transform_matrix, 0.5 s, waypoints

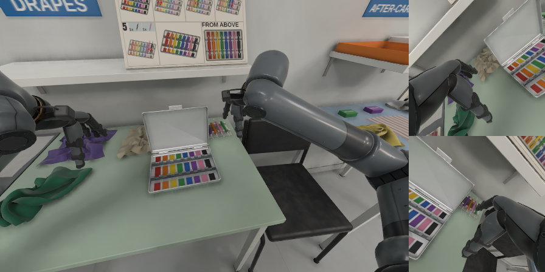R 549 -170 959, 2 -2 -100, 100 6 1, 68, tips 17 -11 122, 29 103 124, 6 44 75, -13 40 67. L 474 249 973, 0 0 -100, -100 0 0, 96, tips 17 13 122, 29 -106 123, 6 -107 125, -18 -107 121. Base. Head -8 38. Camera 136 -12 1242, 78 -11 -62, -14 -99 0
right matrix: -0.060 0.998 0.015 0.549 0.998 0.060 -0.017 -0.170 -0.018 0.014 -1.000 0.959; gripper: 0.068; thumb: 0.017 -0.011 0.122; index: 0.029 0.103 0.124; middle: 0.006 0.044 0.075; ring: -0.013 0.040 0.067
left matrix: 0.000 -1.000 0.000 0.474 -1.000 0.000 0.000 0.249 0.000 0.000 -1.000 0.973; gripper: 0.096; thumb: 0.017 0.013 0.122; index: 0.029 -0.106 0.123; middle: 0.006 -0.107 0.125; ring: -0.018 -0.107 0.121
base: 0.000 0.000 0.000
head: -0.140 0.665

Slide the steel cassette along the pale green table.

right matrix: -0.309 0.946 0.093 0.566 0.947 0.316 -0.064 -0.177 -0.090 0.068 -0.994 0.943; gripper: 0.054; thumb: 0.017 0.000 0.125; index: 0.027 0.091 0.127; middle: 0.006 0.044 0.073
left matrix: -0.001 -1.000 0.000 0.474 -1.000 0.001 0.000 0.249 0.000 0.000 -1.000 0.973
head: -0.139 0.663
